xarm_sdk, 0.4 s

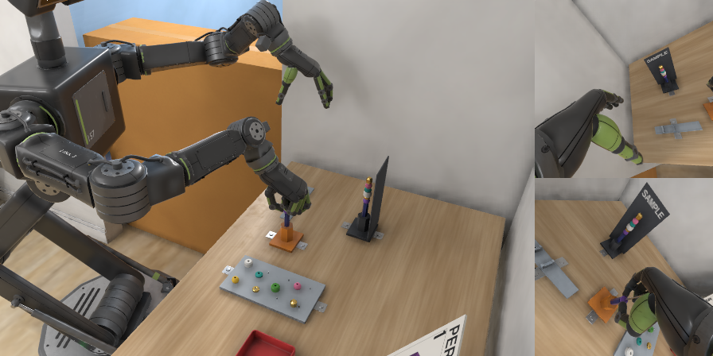R 583 -117 864, -8 -4 -100, 99 -6 -8, 3, tips 18 33 106, 19 58 108, 7 45 65, -10 42 57, -22 42 52. L 597 108 1046, 0 0 -100, -100 0 0, 96, tips 15 12 123, 21 -106 124, 4 -106 125, -13 -107 122, -28 -104 102. Base. Camera 660 -936 1515, -12 82 -56, 99 14 -1
right.set_servo_cartesian([582.9, -117.2, 863.9, -175.4, 2.6, 86.6])
right.set_gripper_position(28)
right.move_thumb(18.1, 33.4, 106.1)
right.move_index(18.7, 58.4, 107.7)
right.move_middle(6.5, 44.8, 64.5)
right.move_ring(-9.7, 42.2, 57.4)
right.move_little(-21.9, 41.7, 52.2)
left.set_servo_cartesian([596.9, 107.5, 1045.9, 179.9, 0.1, -90.0])
left.set_gripper_position(850)
left.move_thumb(15.1, 12.0, 123.1)
left.move_index(21.1, -105.7, 124.2)
left.move_middle(4.0, -106.2, 125.3)
left.move_ring(-12.5, -106.9, 121.5)
left.move_little(-28.1, -104.4, 102.2)
base.move(0.0, 0.0, 0.0)

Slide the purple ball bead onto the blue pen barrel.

right.set_servo_cartesian([583.3, -118.0, 862.9, -175.3, 2.6, 86.6])
right.set_gripper_position(4)
right.move_thumb(17.2, 35.4, 105.1)
right.move_index(18.8, 53.4, 104.7)
right.move_middle(6.5, 44.9, 64.6)
right.move_ring(-9.8, 41.5, 58.0)
right.move_little(-21.6, 41.7, 52.2)
left.set_servo_cartesian([596.9, 107.6, 1045.9, 179.8, 0.1, -90.0])
base.move(0.1, 0.0, 0.0)
